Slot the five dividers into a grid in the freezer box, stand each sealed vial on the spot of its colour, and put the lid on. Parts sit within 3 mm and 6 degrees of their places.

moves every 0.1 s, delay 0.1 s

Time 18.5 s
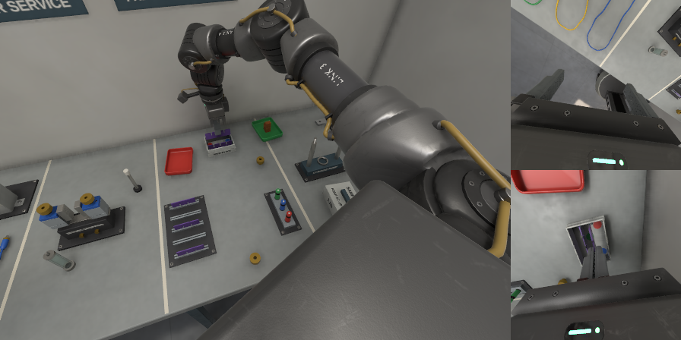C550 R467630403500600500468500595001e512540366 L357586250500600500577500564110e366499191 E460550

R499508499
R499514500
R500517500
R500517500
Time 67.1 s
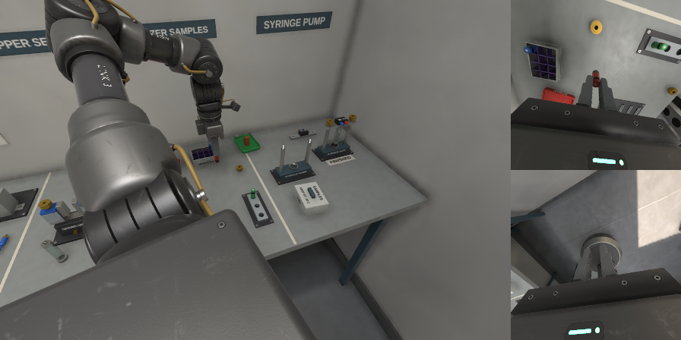C542 R624591232500600500515500401016e618505172 L464617406501600499535499406013e425520366 E560542

L461500545
L461502545
L462505544
L465510540
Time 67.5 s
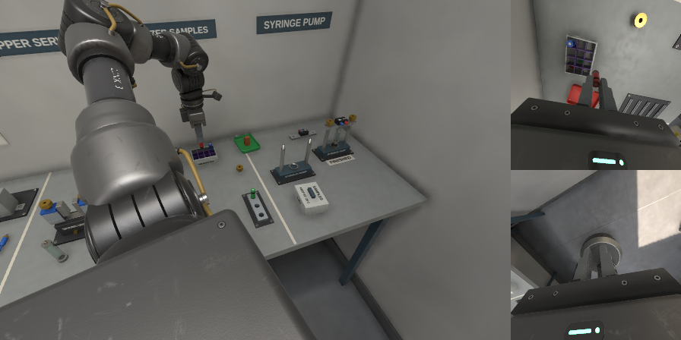C542 R624592232500600500515500401016e618505172 L448617424501600499535499406013e428523369 E560542

L472515532
L483516519
L493514507
L499507501
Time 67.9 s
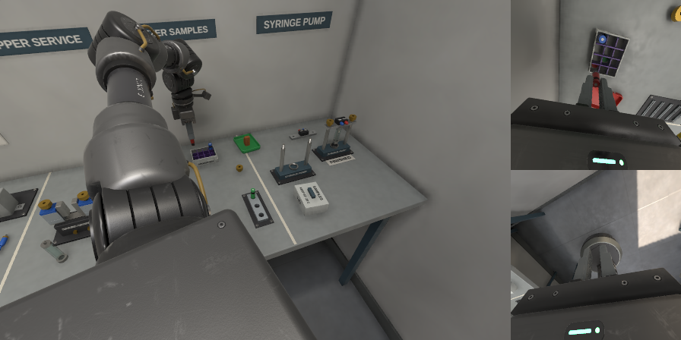C542 R624592231500600500515500401016e618505172 L438623435500600499535499406013e435531374 E560542

L500502500
hold
hold
hold
